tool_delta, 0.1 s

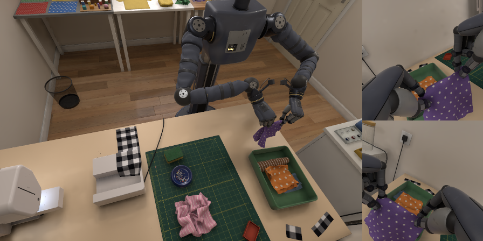R 482 696 502, 36 93 -12, 36 -26 -90, 0, tips 16 40 126, 16 55 126, 7 45 62, -10 43 56, -22 42 50. L 577 714 529, -33 89 -30, -12 27 95, 0, tips 14 -38 125, 16 -52 126, 6 -45 63, -10 -43 56, -22 -42 51. Base. Camera 1677, 6 81 58, 100 -8 0

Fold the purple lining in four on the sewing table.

R500503500498503500500t500517495i503486495m500500501r500500500l500500500 L500496496500497501500t503474488i505525488m500500501r500500500l500500500 B500500500
